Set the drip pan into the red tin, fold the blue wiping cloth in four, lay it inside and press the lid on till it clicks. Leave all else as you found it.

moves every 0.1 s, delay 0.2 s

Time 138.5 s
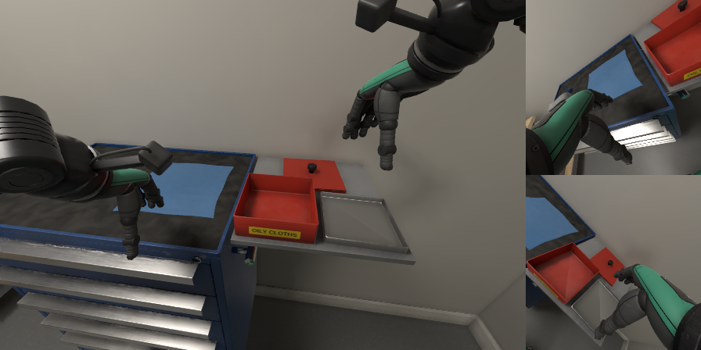C531 R544537332499600500490500599096t515488623i521606624m504606625r487607622l472604602e614528275 L449568319499600500511500401096t515512623i521394624m504394625r487393622l472396602e383552257 E494525

hold
B502504497
B506515488
B512529476
B517542465
B521552458
B524557454
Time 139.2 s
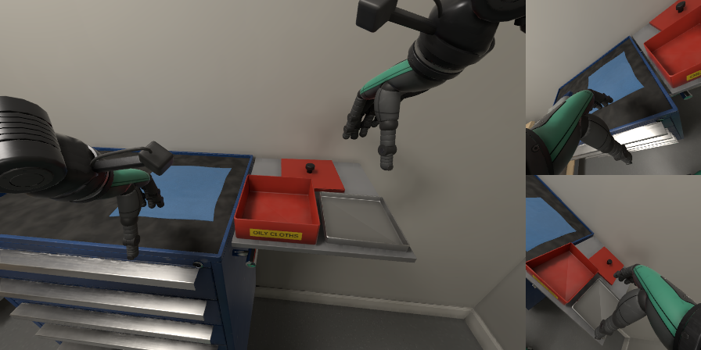C531 R543537333499600500490500599096t515488623i521606624m504606625r487607622l472604602e613528276 L449568319499600500511500401096t515512623i521394624m504394625r487393622l472396602e383553255 E494525

B524557454
B522552457
B518543464
B513531474
B507516487
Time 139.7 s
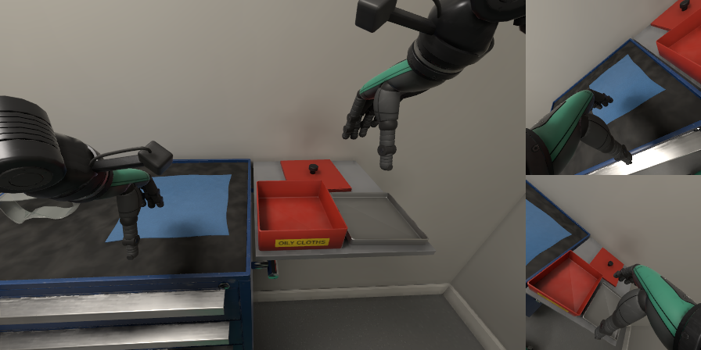C531 R544537332500600500490500599096t515488623i521606624m504606625r487607622l472604602e616528275 L449568319500600499511500401096t515512623i521394624m504394625r487393622l472396602e385552254 E494525

hold
hold
hold
hold
hold
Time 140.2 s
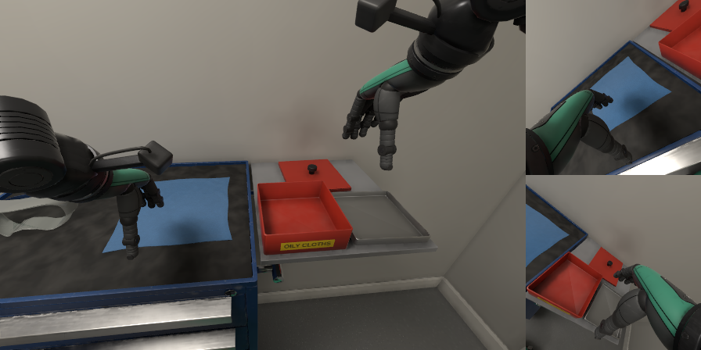C531 R544537333499600500490500599096t515488623i521606624m504606625r487607622l472604602e613528275 L449568319499600500511500401096t515512623i521394624m504394625r487393622l472396602e382552257 E494525

hold
hold
hold
E500505
E501523
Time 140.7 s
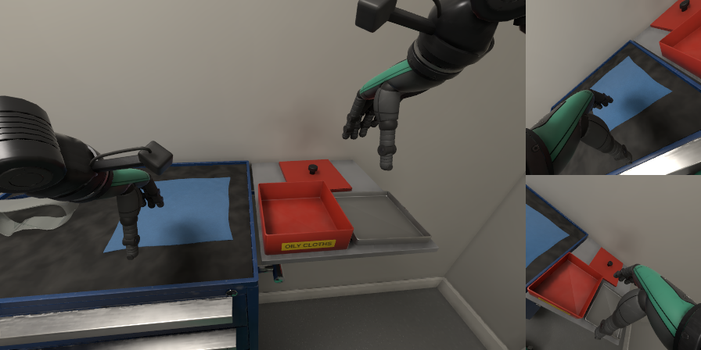C531 R544537332499600500490500599096t515488623i521606624m504606625r487607622l472604602e614528275 L449568319500600500511500401096t515512623i521394624m504394625r487393622l472396602e383552257 E494525

E502545
E502558
E502550
hold
hold
